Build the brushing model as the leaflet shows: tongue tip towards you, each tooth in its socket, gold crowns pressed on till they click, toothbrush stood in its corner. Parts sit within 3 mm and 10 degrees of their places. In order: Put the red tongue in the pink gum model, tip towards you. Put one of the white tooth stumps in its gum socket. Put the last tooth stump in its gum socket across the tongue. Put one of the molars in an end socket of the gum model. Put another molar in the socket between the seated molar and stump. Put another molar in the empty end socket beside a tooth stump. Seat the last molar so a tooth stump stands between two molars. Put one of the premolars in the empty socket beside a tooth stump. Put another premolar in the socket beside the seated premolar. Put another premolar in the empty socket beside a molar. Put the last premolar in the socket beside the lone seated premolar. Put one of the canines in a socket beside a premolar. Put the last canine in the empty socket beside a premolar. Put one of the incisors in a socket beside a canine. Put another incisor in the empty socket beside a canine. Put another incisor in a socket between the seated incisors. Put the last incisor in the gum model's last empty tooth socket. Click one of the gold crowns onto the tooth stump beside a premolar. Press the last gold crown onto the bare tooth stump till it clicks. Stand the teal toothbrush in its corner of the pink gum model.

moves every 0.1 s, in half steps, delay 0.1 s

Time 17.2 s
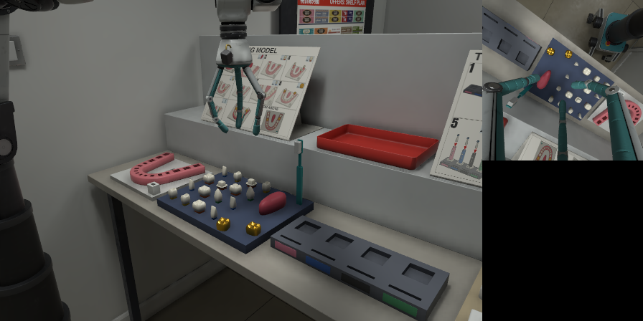C520 R495555457500600500423499564062t500442700i523513699m477513699e507469369

R496498501
R496498501499500498500
hold
hold
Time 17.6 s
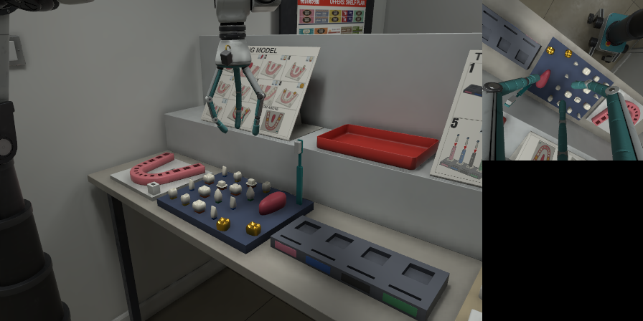C520 R495555457500600500422500563062t500442700i523513699m477513699e507469370

hold
R510496503
R524498510
R544498520
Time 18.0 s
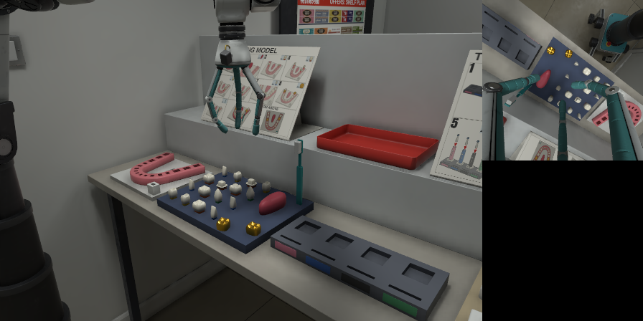C520 R495555457500600500422500563062t500442700i523513699m477513699e508470371

R560502525
R572520532500500500500
R576544534
R564578527
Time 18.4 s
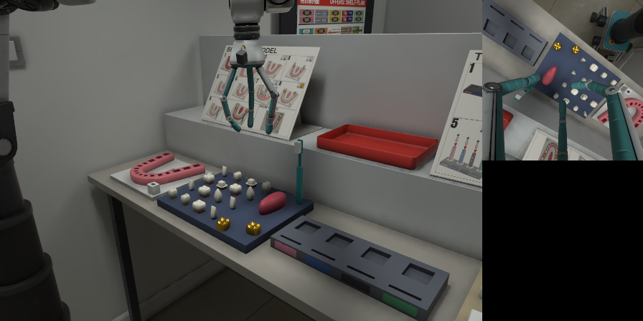C520 R505556461500600500422500563062t500442700i523513699m477513699e509471374

R547602520
R527618510
R514624505
R506626501
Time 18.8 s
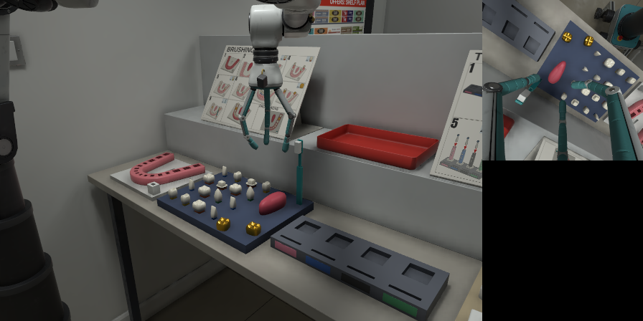C520 R514571466499600499422500563062t500442700i523513699m477513699e510476380

R500624500
R497616500
R496604498
R496588498e501530529
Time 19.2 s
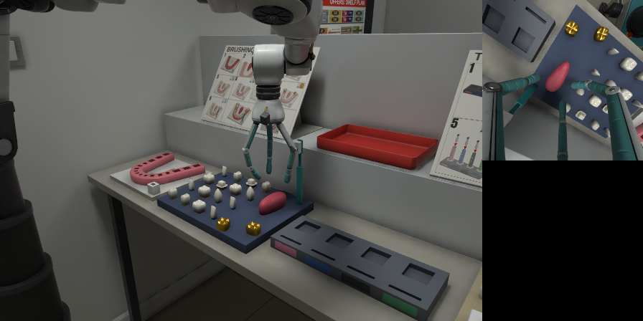C520 R515592466500600499422500563062t500442700i523513699m477513699e511483385

R496570498
R497550500
R496536498
hold
